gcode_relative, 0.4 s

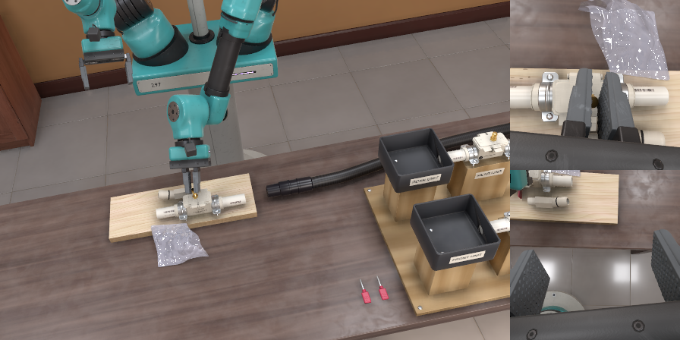R 489 -211 309, 70 3 -71, 22 -96 18, 94. L 699 -39 112, 70 -6 -71, -8 -100 0, 10. Camera 1591 115 1085, -69 0 -73, 10 99 -9

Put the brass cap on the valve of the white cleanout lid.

T2 G91 G1 X0.1 Y-0.1 Z-5.8 A0.0 B0.0 C0.0 S7.1
